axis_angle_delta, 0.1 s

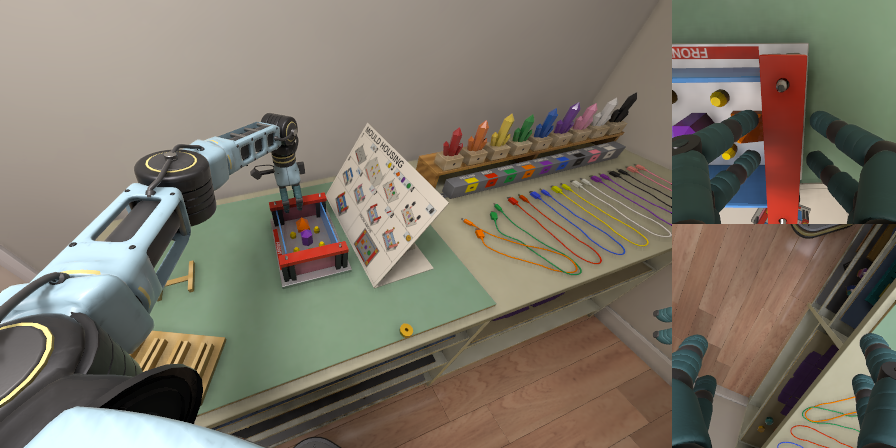R 431 -340 274, 0 0 -100, 24 97 0, 112, tips 19 -66 131, 19 66 131, -19 66 131, -19 -66 131. L 600 421 97, -1 -2 -100, 74 68 -2, 38, tips 18 27 131, 19 -27 131, -19 -27 131, -19 27 131. Base. Head 27 45. Camera 127 36 603, 63 32 -71, 45 -89 0

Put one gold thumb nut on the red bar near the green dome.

right position: 0.0 0.0 0.0; index: 0.0 0.0 0.0; middle: 0.0 0.0 0.0; ring: 0.0 0.0 0.0
left position: -0.1 -0.1 1.0; rotation: 0.00 0.13 -0.99 0.5; gripper: 3.8; thumb: 0.0 0.1 0.0; index: 0.0 0.0 0.0; middle: 0.0 0.0 0.0; ring: 0.0 0.1 0.0
base: 0.0 0.0 0.0
